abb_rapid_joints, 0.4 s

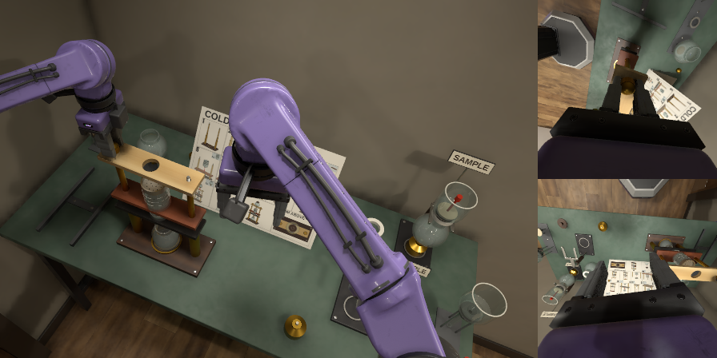R joints 140 39 77 92 1 -136 96, 431 -158 1203, 0 0 -100, -18 98 0, 74. L joints 120 34 73 77 -26 -119 -4, 564 188 1074, 0 0 -100, 100 8 0, 25. Torso joints 698. Base. Camera 105 -226 1729, 60 9 -79, 28 -95 11
T_ROB_R: MoveAbsJ [139.5,38.6,77.2,92.3,0.8,-136.5,96.5], vmax, fine, tool0;
T_ROB_R: g_MoveTo 73.8;
T_ROB_L: MoveAbsJ [120.0,33.8,73.4,77.1,-26.1,-118.9,-4.3], vmax, fine, tool0;
T_ROB_L: g_MoveTo 24.5;
Set_torso [698.0];
Set_base [0.0,0.0,0.0];

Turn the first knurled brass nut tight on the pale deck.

T_ROB_R: MoveAbsJ [139.4,38.7,77.2,92.5,0.6,-136.4,96.4], vmax, fine, tool0;
T_ROB_L: MoveAbsJ [110.2,35.0,87.8,76.9,-29.4,-129.1,-53.1], vmax, fine, tool0;
T_ROB_L: g_MoveTo 14.0;
Set_torso [698.9];
